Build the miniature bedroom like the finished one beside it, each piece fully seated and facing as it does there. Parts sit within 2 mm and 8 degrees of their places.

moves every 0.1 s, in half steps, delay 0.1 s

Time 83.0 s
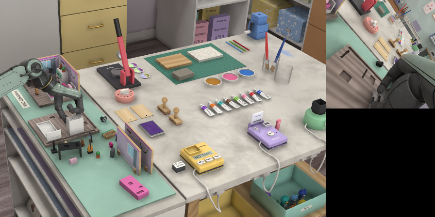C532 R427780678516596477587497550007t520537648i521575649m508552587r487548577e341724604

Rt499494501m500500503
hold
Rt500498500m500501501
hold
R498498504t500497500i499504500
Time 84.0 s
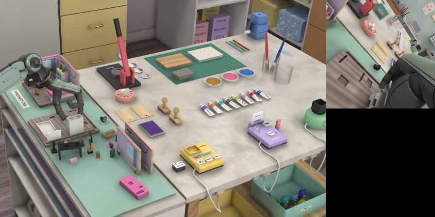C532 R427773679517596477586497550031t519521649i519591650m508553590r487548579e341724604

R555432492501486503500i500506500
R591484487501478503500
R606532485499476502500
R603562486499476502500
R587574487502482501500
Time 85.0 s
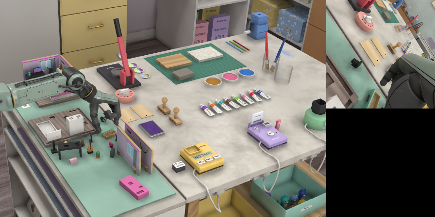C532 R461783675518597482571500571043t519513649i519599650m508553590r487548579e361720613

R497502501501500498500
hold
hold
R500502500
R500504500
R500514500
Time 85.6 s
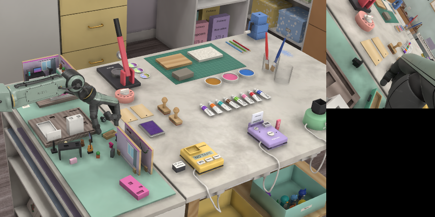C532 R461784675519597483571499571043t519513649i519599650m508553590r487548579e361720613

R500524500
R500524500
R500518500
hold
hold
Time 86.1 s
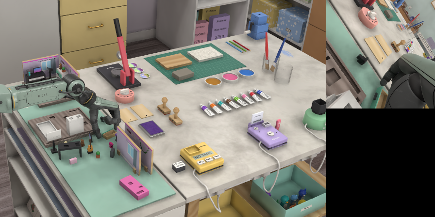C532 R461789675519597483571499570043t519513649i519599650m508553590r487548579e361720614

hold
Rt500504500i500498500
Rt500507500i500495500
hold
Rt500505500i500495500
Rt500504500i500495500
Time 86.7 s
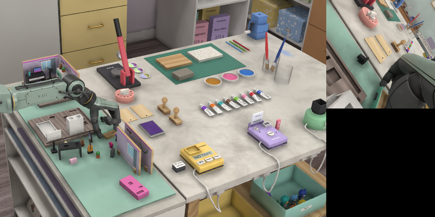C532 R461789675519597483571499571034t519520649i519594650m508553590r487548579e361720614

Ri500494500
Rt501501500i501497500m500500499
Rt501505499i501494499m500500497r500500498
Rt501507499i501493499m500499496r500500496
R500496500t501509499i501492499m500500496
R500490500i500493499m500500496r500500496
R500490500m500500496r500500497
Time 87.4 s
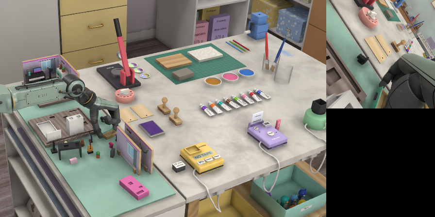C532 R461789675519597483571499571032t519520648i520591650m508552586r487548576e361720614

R500492500m500500496r500500497
R500494500m500500496r500501497
hold
Rt500508499m500500496r500501497
hold
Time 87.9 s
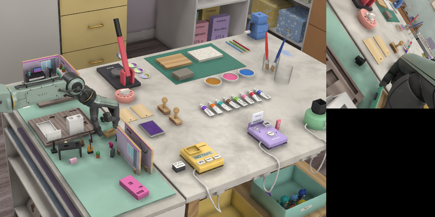C532 R461787675519597483571499571032t520521649i519591650m508552580r487549571e361720613

R498496504m500501497r500501497
R492484516
R480470535498500499500
R463458557496502498500m500501499r500501499
R443450570495506497500
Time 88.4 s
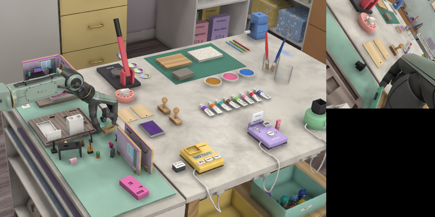C532 R459784679519597482571499570032t519521648i519591650m508553576r487550568e360720615

R423442565492512494500
R408442546490514493500
R397450514489514495500
R395468486491514496500
R413502468494510499500
